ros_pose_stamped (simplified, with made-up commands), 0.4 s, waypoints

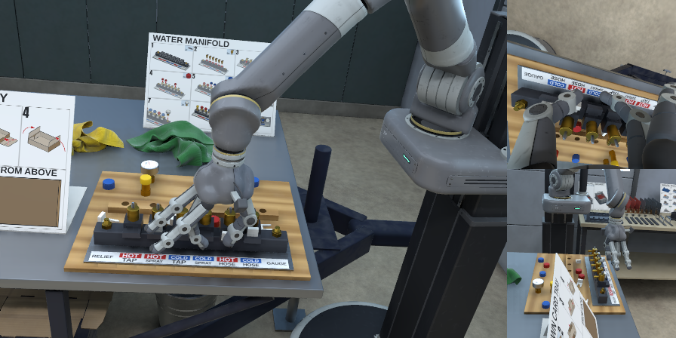R 589 204 92, 5 1 -100, 99 15 6, 29, tips 0 -27 176, 30 122 159, 0 25 179, -30 125 157. Camera 699 988 707, -18 -85 -49, -98 15 10
pose: {position: {x: 0.5894, y: 0.2039, z: 0.0922}, orientation: {x: 0.651, y: 0.758, z: 0.022, w: 0.017}}
gripper: {position: 0.0288}
thumb: {thumb_x: 0.0000, thumb_y: -0.0272, thumb_z: 0.1759}
index: {index_x: 0.0303, index_y: 0.1221, index_z: 0.1594}
middle: {middle_x: 0.0000, middle_y: 0.0249, middle_z: 0.1785}
ring: {ring_x: -0.0303, ring_y: 0.1246, ring_z: 0.1570}

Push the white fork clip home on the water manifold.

pose: {position: {x: 0.5862, y: 0.1938, z: 0.0928}, orientation: {x: 0.650, y: 0.759, z: 0.022, w: 0.018}}
gripper: {position: 0.0289}
thumb: {thumb_x: 0.0000, thumb_y: -0.0266, thumb_z: 0.1757}
index: {index_x: 0.0303, index_y: 0.1249, index_z: 0.1565}
middle: {middle_x: 0.0000, middle_y: 0.0244, middle_z: 0.1786}
ring: {ring_x: -0.0303, ring_y: 0.1255, ring_z: 0.1563}
